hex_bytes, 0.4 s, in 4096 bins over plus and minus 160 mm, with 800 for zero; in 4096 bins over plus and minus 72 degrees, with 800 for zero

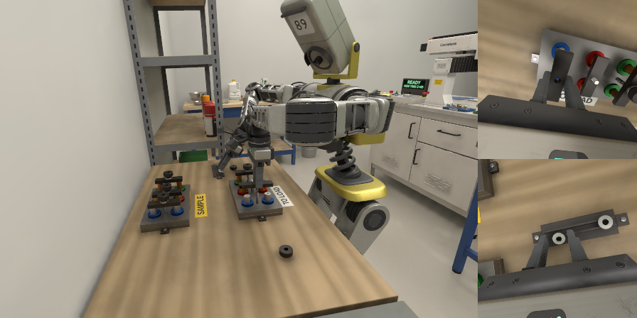R -92 398 1050, -55 83 -9, -16 0 99, 34. L 46 337 729, -4 100 -1, -16 0 99, 26. Base. Camera 440, -1 33 94, 100 4 0

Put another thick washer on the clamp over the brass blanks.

7BA7FD868800800800AFC8037FB883800800800FCD800800800
